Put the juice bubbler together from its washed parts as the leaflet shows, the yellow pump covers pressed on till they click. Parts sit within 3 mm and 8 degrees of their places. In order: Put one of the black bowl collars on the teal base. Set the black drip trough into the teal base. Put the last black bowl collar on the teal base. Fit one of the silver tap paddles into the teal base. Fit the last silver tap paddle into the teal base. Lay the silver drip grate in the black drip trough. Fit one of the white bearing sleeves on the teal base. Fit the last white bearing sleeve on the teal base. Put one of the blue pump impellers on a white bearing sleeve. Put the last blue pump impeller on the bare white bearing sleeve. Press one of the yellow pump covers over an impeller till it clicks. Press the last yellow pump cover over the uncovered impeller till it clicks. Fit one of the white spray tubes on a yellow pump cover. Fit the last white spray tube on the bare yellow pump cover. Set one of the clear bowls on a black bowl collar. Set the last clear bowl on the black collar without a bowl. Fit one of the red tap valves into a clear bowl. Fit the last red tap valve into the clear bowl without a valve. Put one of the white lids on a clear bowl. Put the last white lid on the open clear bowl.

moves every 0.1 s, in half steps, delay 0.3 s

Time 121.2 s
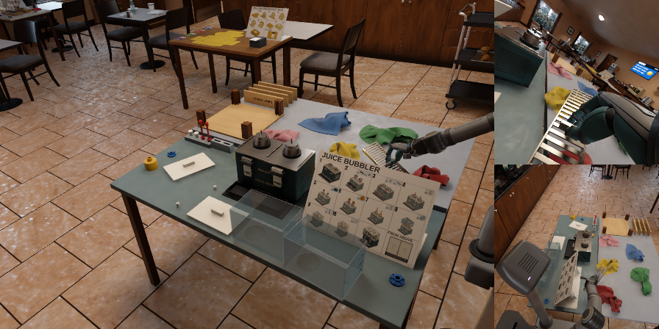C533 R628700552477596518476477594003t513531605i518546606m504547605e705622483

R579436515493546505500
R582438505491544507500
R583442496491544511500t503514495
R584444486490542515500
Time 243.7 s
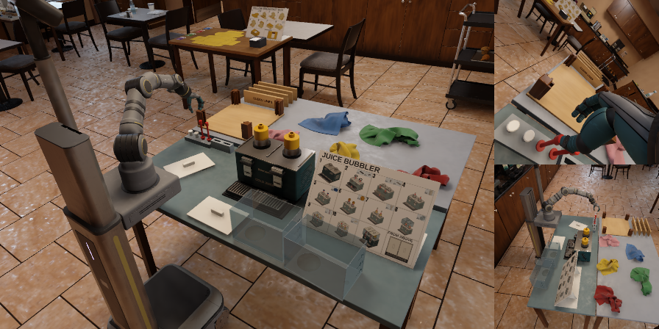C533 R416704692500600499569501572035t513516604i518563605m503563605e383633599

R498584500502490500500
R500558498502492500500
R502540498
R502524498
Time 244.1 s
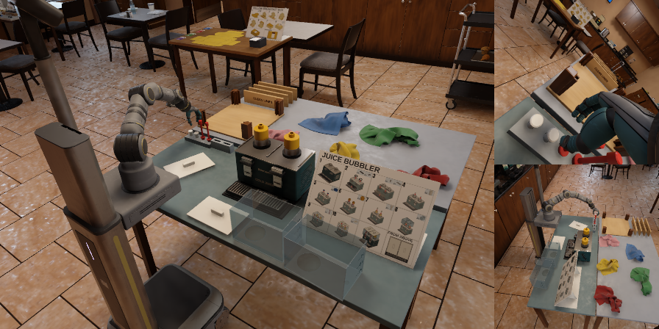C533 R413723694500600500562500578035t513516604i518563605m503563605e383642603

R502516500500498500500
hold
hold
R502500498
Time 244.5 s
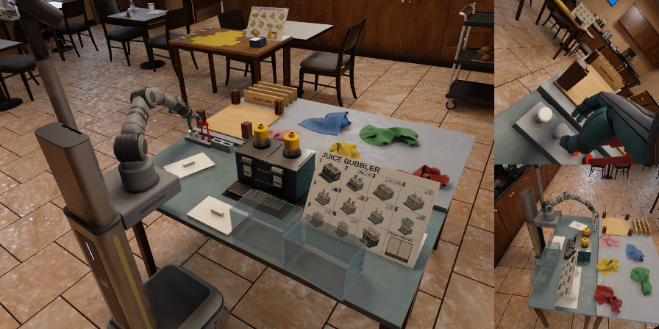C533 R413729694500600500561500579035t513516604i518563605m503563605e383645604

hold
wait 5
R502510498
R502520498
R502528498
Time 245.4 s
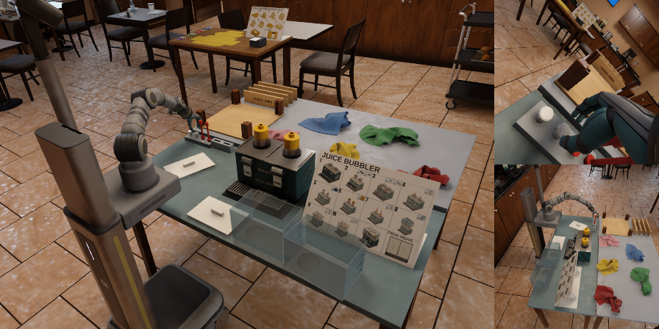C533 R414729694500600500560500580035t513516604i518563605m503563605e383646604

R502524498
R500520498
R500512498
R500506500
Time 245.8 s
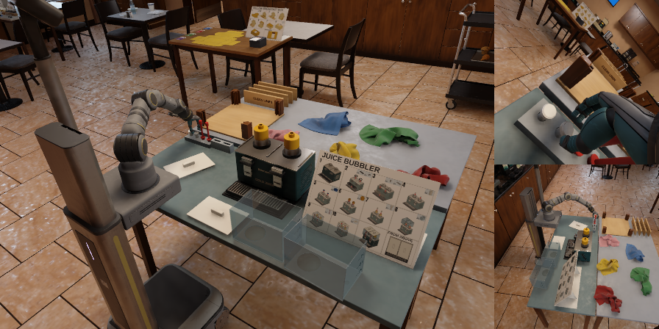C533 R414733694500600500560500580035t513516604i518563605m503563605e383648605

hold
hold
Rt500503500i500498500m500497500
Rt500505500i500496500m500495500
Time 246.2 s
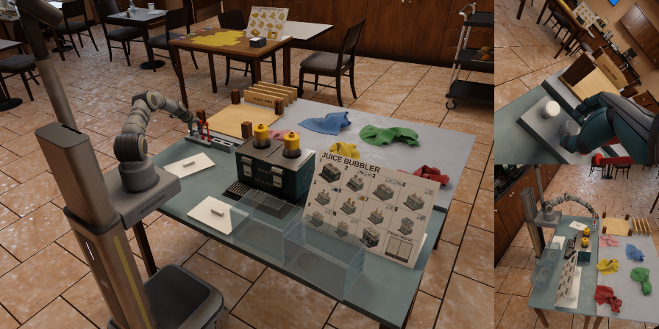C533 R414735694500600500560500580035t513516604i518563605m503563605e383650605

Rt500505500
Rt500504500i500496500m500495500
Rt500504500i500496500m500495500
Rt500504500m500495500
Ri500496500m500495500
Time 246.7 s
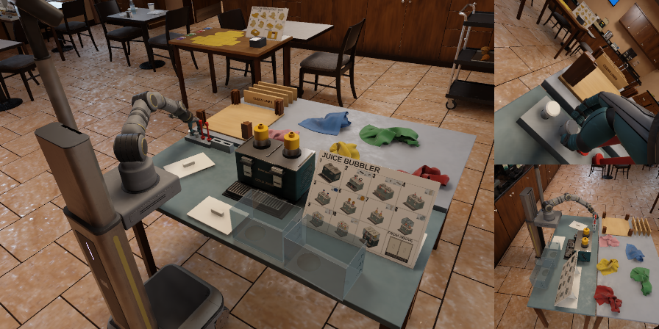C533 R414735694500600500560500580027t513520604i518560605m504559605e383650605

Rt500499500i500496500m500501500
hold
Rt500504499i500500499m500498499
Rt500509498i500499499m500496499
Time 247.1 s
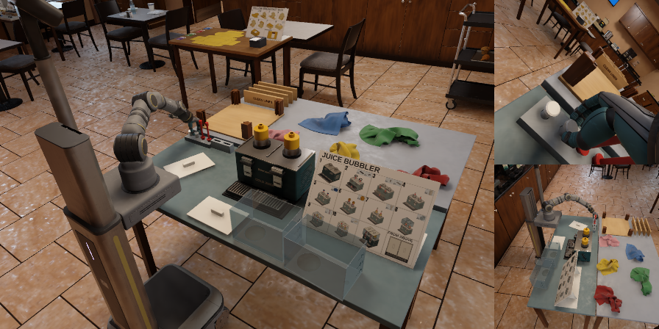C533 R414735694500600500560500580022t513521605i518556605m503555606e383650605

Rt500507499i500501500
Rt500505499i500499500
hold
Ri500497499
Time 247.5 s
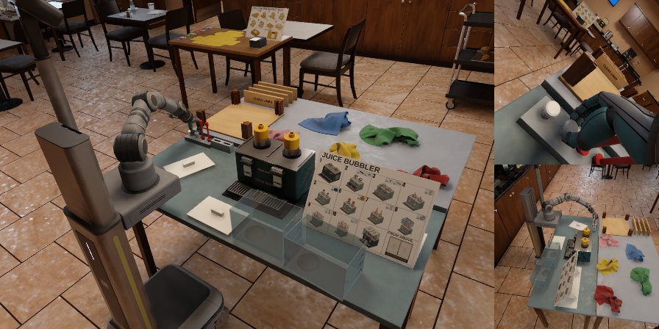C533 R414735694500600500560500580021t513522604i518556605m503555605e383650605

hold
Rt500505499
Ri500498500
R502496498
R502482498
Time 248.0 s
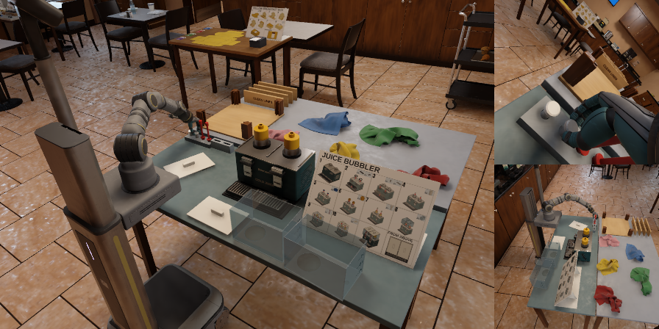C533 R414735694500600500560500580021t513522604i518556605m503555606e383650605

R502464498
R502438500
R500418498500498500500
R502394500500494500500
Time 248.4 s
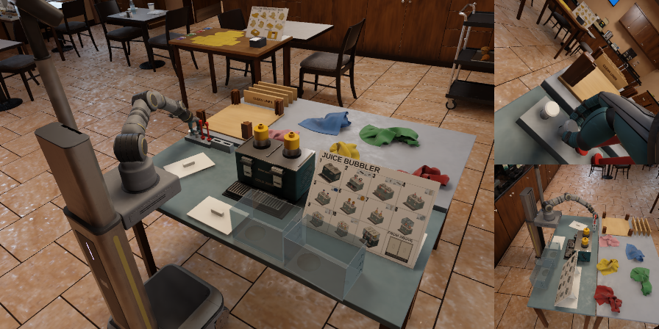C533 R414733694500600500560500580021t513522604i518556605m503555606e383648605

R502378498500490500500
R502368498498488500500
R505366493498488500500
R512368485498488502500
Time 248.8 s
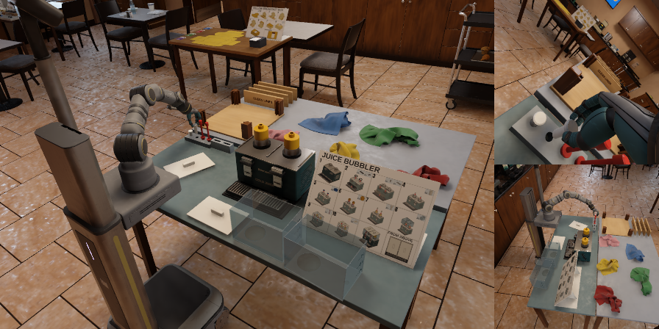C533 R414717695500600501558499581021t513522604i518556605m503555606e384638601

R523370476500488502500t501506499
R539380460500488502500
R553392446500488500500
R569414427500488500500i499497499m500496499
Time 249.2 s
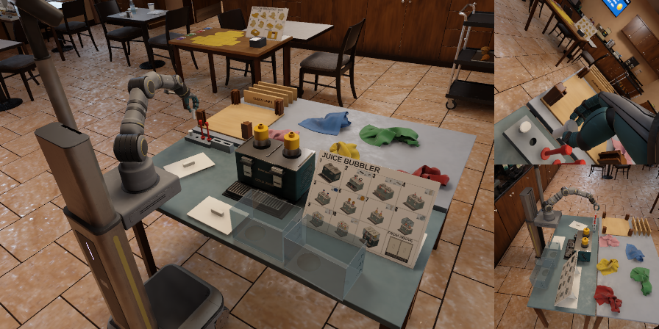C533 R415694693500600500552500585021t513522604i518556605m503555606e387627595

R578432418500488500500t500507498
R587452409500488500500
R589466406498488500500
R592474404498488500500
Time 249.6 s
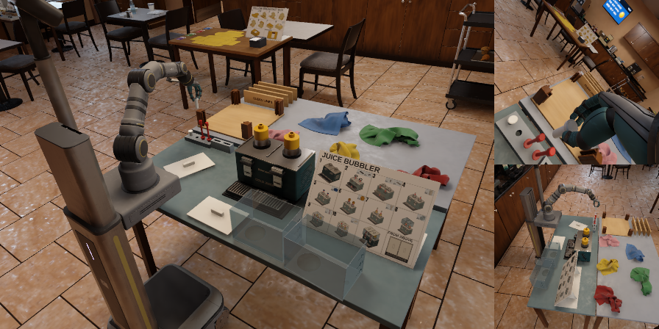C533 R425678682500600500546500589020t514522604i517556605m503555606e393616584

R592476404500488502500
R592476404500488502500
R594476402500488502500
R592478402498488500500
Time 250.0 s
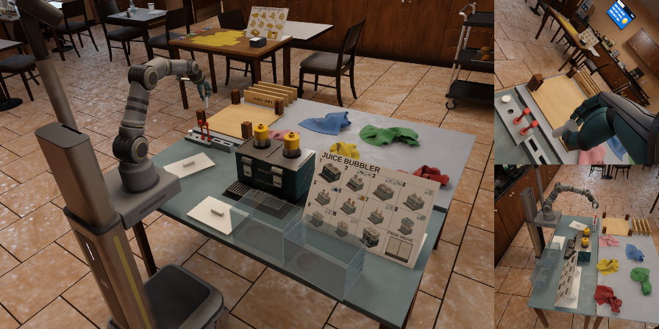C533 R440673666500600500539500592020t514523604i517556605m503555606e399610572

R592478404498488500500t499506499
R592478404500488500500
R592476404500488500500
R594478404500488500500
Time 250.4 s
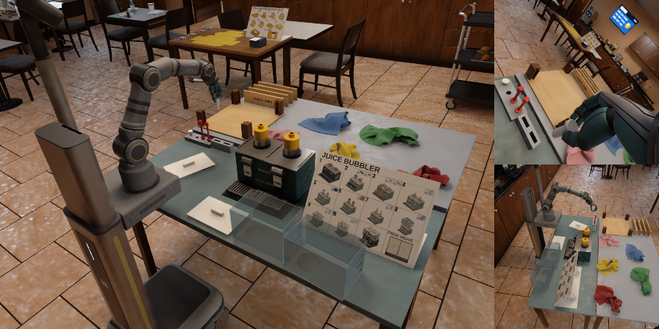C533 R456669650500600500533500594020t514523604i517556605m503555606e403607563

R592478404500488500500
R592478404500488500500
R592478404500488500500
R592478404500488500500
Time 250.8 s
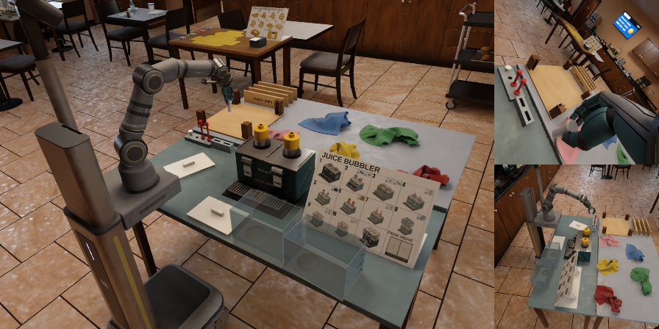C533 R472665634500600500526500597020t513522604i517556605m503555606e408608558

R592480404500490500500
R589484408500490502500
R583488413498490500500
R569498429498490500500
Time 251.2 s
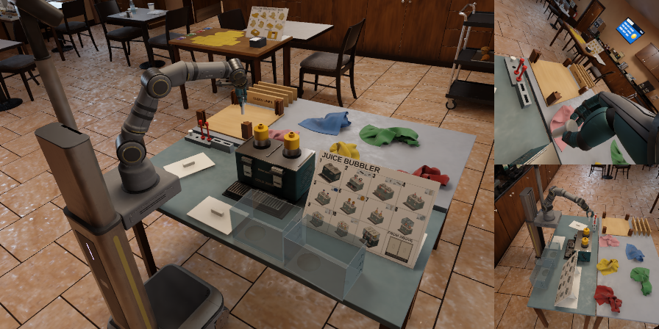C533 R487662617500600501519499598020t513522604i517556605m503555606e416611554

R551508445
R530516467500496500500
R516520482
R507518493
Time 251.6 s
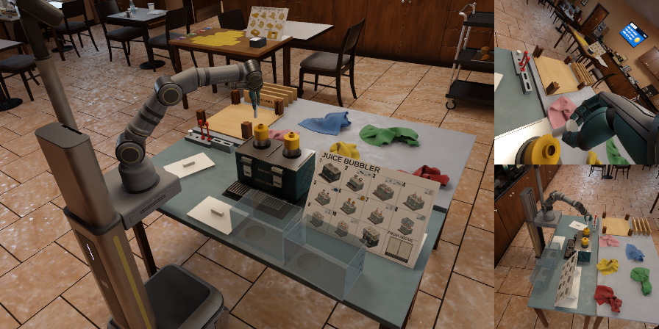C533 R500661604500600500513500599020t513522604i517556605m503555606e426618552

R502514498
hold
hold
hold
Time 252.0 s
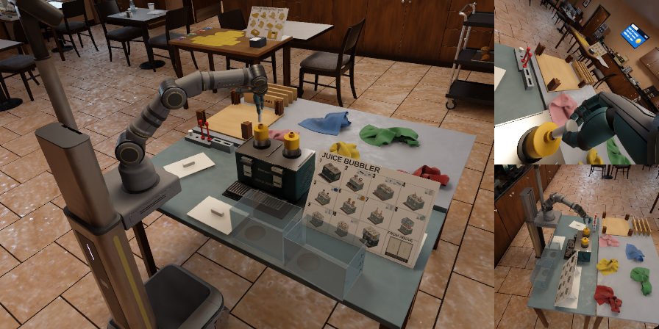C533 R502664602500600500513500599020t513522604i517556605m503555606e427619551

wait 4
Rt499506499m501495498
hold
hold
R504508500
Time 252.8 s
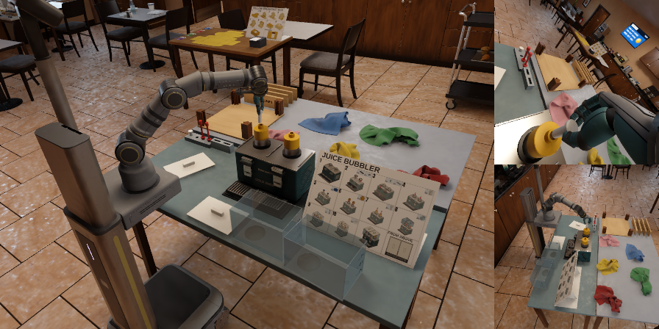C533 R502664602500600500513500599020t513522604i517556605m503555606e427619551

R506514501
R506516503
R502512502
R500508502
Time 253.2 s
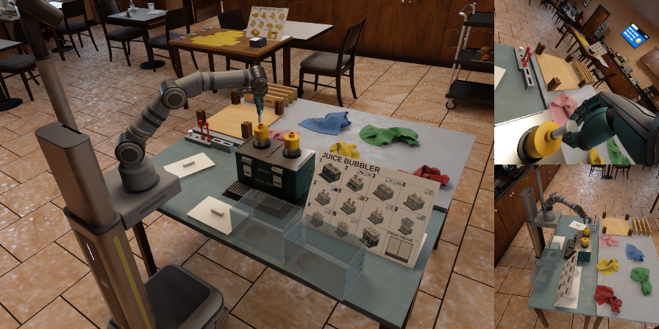C533 R502665602500600500513500599021t512522605i517555605m504555605e428620551

R500506500
R500504500
R500504500t501507498i501498500m500496498
hold
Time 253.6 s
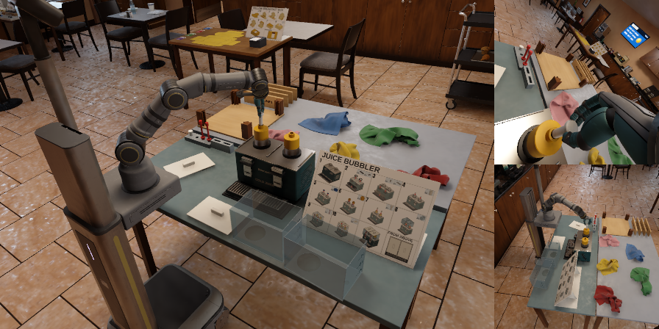C533 R502667602500600500513500599021t512522605i517555605m504555605e428620551

hold
R500500500
hold
R500502498
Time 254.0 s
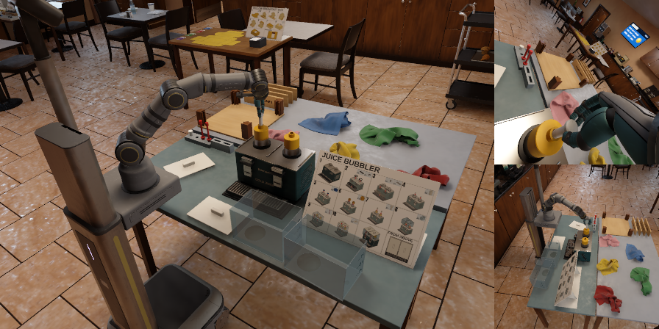C533 R502668602500600500513500599020t513522604i518555605m504555605e428620551

hold
hold
R500502502
hold
R500502502
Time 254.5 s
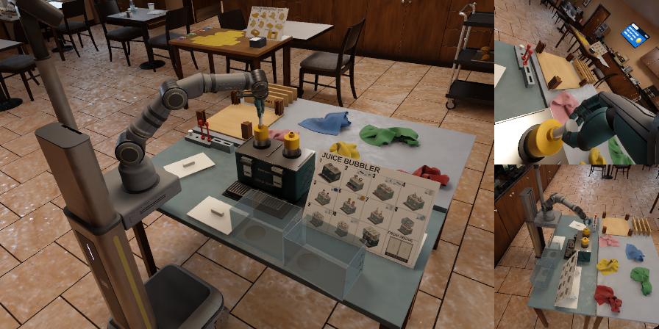C533 R502668602500600500513500599020t513522604i518555605m504555605e428620551

hold
hold
hold
hold
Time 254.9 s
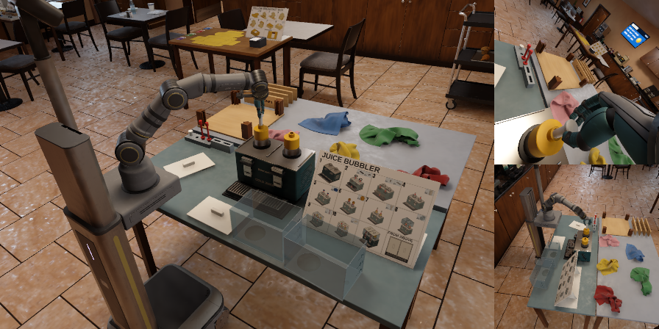C533 R502668602500600500513500599020t513522604i518555605m504555605e428620551

hold
R500504500502500498500
R498508498502500496500
R498510498503500494500
R498512500
R498510500
R500508500t501505499m500497499
R500504500t500502500i500499500m500499500
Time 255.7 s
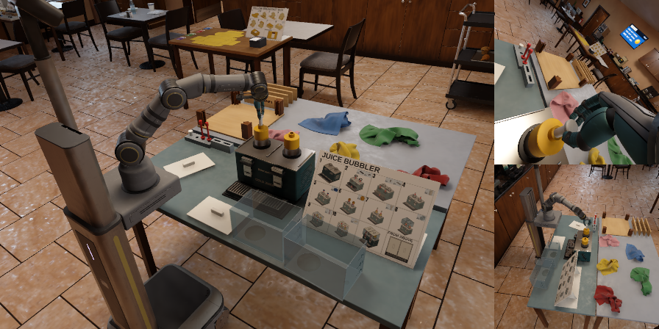C533 R502670602502600501513499599020t513522604i518555605m504555605e427619550

R500502500502500500500t500499500i500501500m500501500
Rt500499500i500502500m500501500
Rt500498500i500502500m500502500
Rt500498500i500503500m500503500
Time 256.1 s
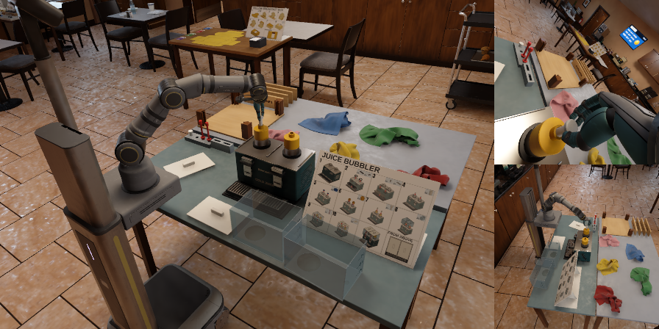C533 R502671602503600501513498599021t513522604i518556605m503555605e427618550

Rt500495500i500505500m500506500
Rt500496500
hold
hold
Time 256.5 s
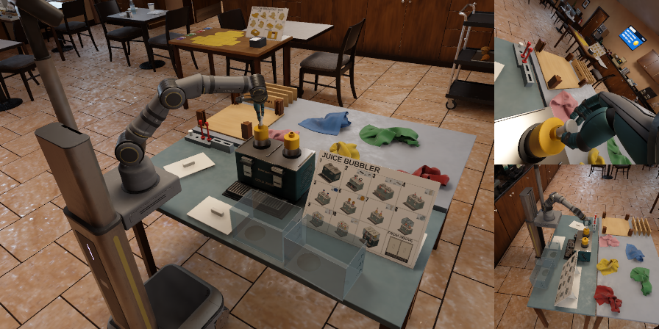C533 R502671602503600502513497599026t513520604i518558605m503558605e427618550

hold
Ri499501500
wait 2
R498484504m500501500
R491470509
R470460531
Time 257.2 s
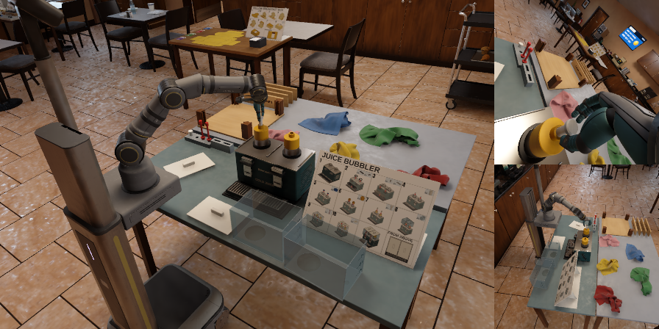C533 R502671602503600502513497599034t513516604i517563605m503562605e427618550

R447466554
R427486578
R413510589
R409530592
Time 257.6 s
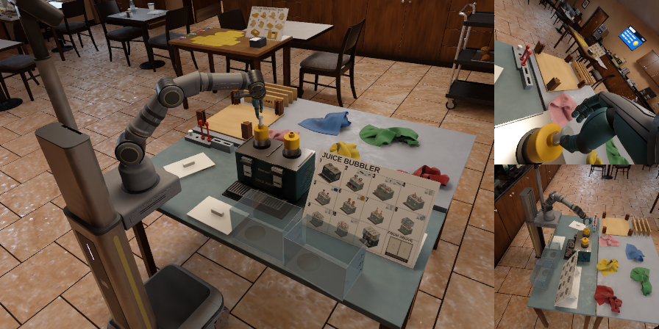C533 R498666606503600502513497599034t513516604i517563605m503563605e423616551

R409542592498500502500
R411546592
R411548592
R411548590
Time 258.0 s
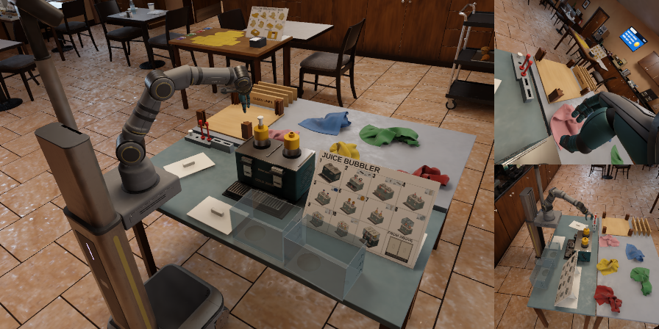C533 R483669621503600502513498599034t513516604i517563605m503563605e415610554

R411548590
R411548590
R411548590
R411548590
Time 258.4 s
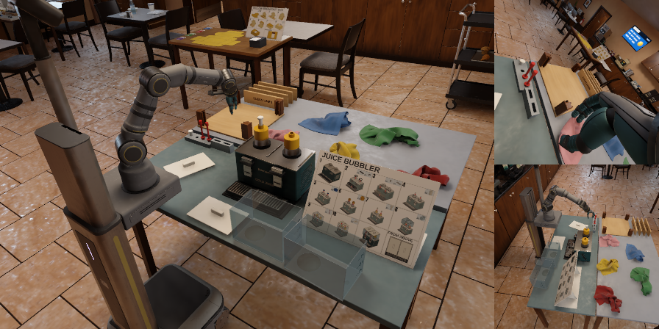C533 R468678637502600501513499599034t513516604i517563605m503563605e411609559

R411548590
R411550590
R411548590500498502500
R411548590
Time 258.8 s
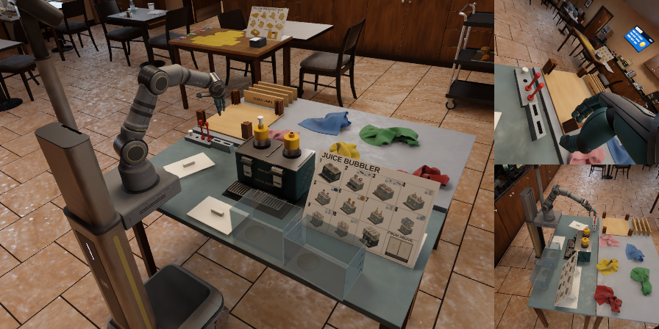C533 R453686652502600501513499599034t513516604i517563605m503563605e409611566

R413548591
R413550591500500500500
R413550591
R413554589
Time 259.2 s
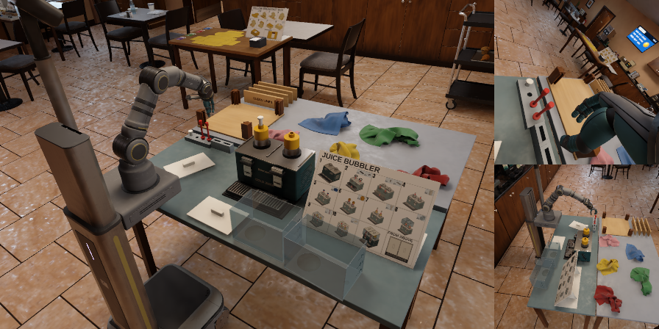C533 R437694668501600500512499599034t513516604i517563605m503563605e406615576

R415558587
R418566583500500500500
R423576578
R432584569
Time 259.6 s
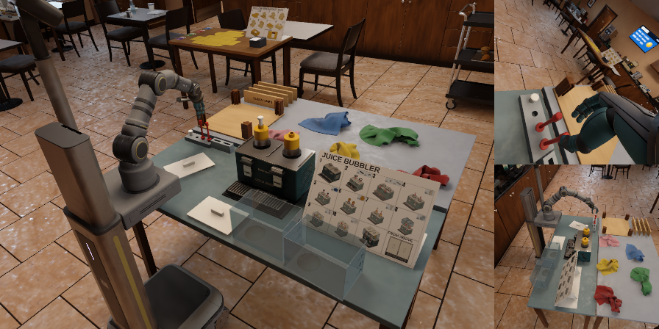C533 R422704683501600500512500599034t513516604i517563605m503563605e400624589

R443588560
R456580545
R470566533
R482548518
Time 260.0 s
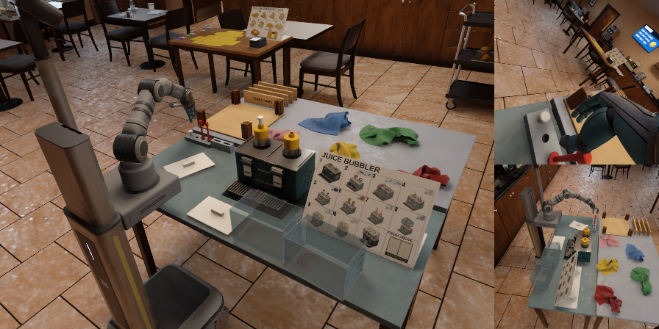C533 R410717695501600499512501599034t513516604i517563605m503563605e393637600

R491532511
R495520507
R497512506
hold
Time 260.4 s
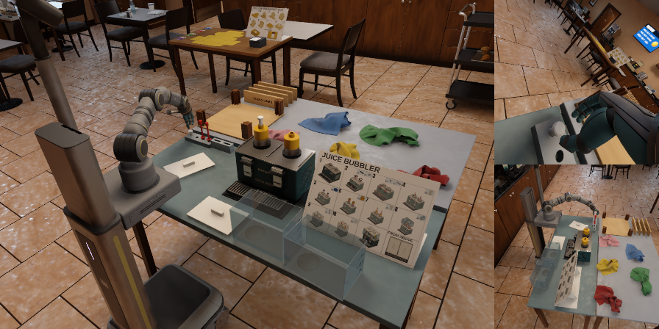C533 R405727700501600500512500599034t513516604i517563605m503563605e391647604

hold
hold
hold
hold
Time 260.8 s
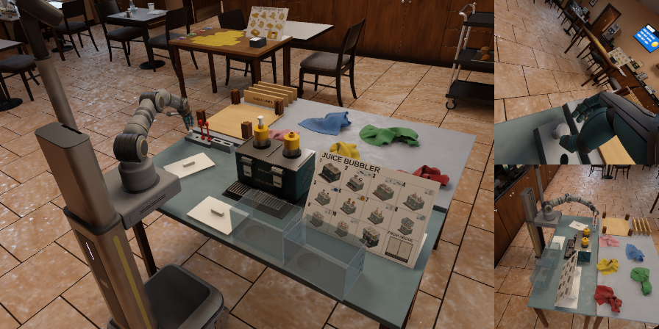C533 R404729701501600500512500599034t513516604i517563605m503563605e391649604

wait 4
R502512498500500502500
R502522498
R502530498
R500526498
R500518498
R500514498
